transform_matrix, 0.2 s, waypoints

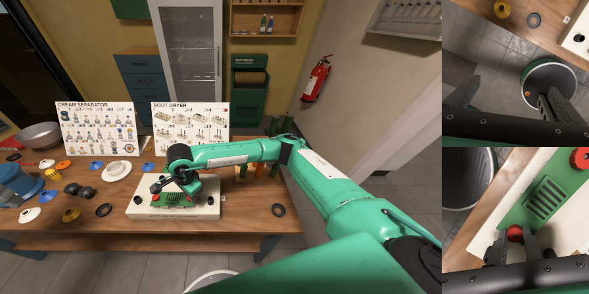R 443 17 103, 1 0 -100, 84 54 1, 25. L 400 428 316, 0 0 -100, 0 -100 0, 110. Base. Head -15 42. Camera 136 -19 617, 71 -19 -67, -26 -97 0
right matrix: -0.543 0.840 0.010 0.443 0.840 0.543 -0.002 0.017 -0.008 0.008 -1.000 0.103; gripper: 0.025
left matrix: 1.000 0.000 -0.002 0.400 0.000 -1.000 -0.002 0.428 -0.002 0.002 -1.000 0.316; gripper: 0.110
base: 0.000 0.000 0.000
head: -0.262 0.733

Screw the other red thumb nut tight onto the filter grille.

right matrix: -0.350 0.937 0.001 0.441 0.937 0.350 -0.002 0.017 -0.002 0.000 -1.000 0.103; gripper: 0.014
left matrix: 1.000 0.000 -0.001 0.400 0.000 -1.000 -0.001 0.428 -0.001 0.001 -1.000 0.316
